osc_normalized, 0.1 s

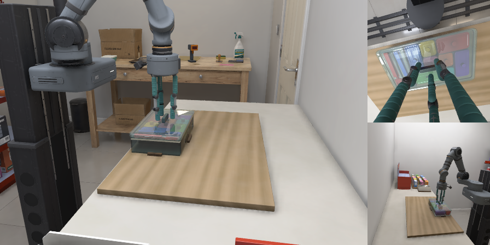R 401 -48 102, 0 0 -100, -51 86 0, 43. Base. Camera 644 -999 409, -17 93 -33, 98 18 0

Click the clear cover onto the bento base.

[-0.014, 0.008, 0.129, 0.003, -0.007, 0.001, -0.30, 0.000, 0.000, 0.000]
